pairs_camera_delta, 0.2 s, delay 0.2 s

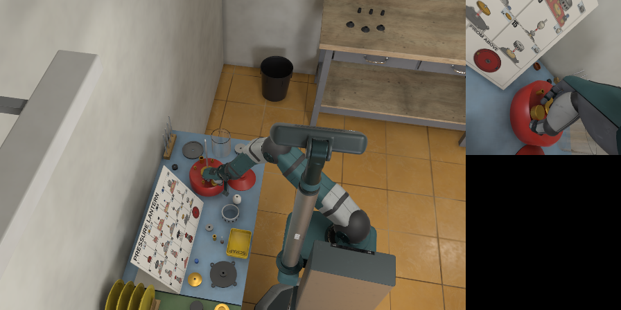R -84 118 1972, 10 39 91, -91 -33 24, 25, tips 15 19 124, 15 74 125, 6 44 74. Base. Camera 1763, 0 -58 -81

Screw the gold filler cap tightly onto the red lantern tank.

position x=+2 y=+2 z=+0 rotation rx=+8.8 ry=-4.0 rz=-10.8 thumb thumb_x=+0 thumb_y=+0 thumb_z=+0 index index_x=+0 index_y=+0 index_z=+0 middle middle_x=+0 middle_y=+0 middle_z=-1 | base forward=+0 left=+0 turn_left=+0.0
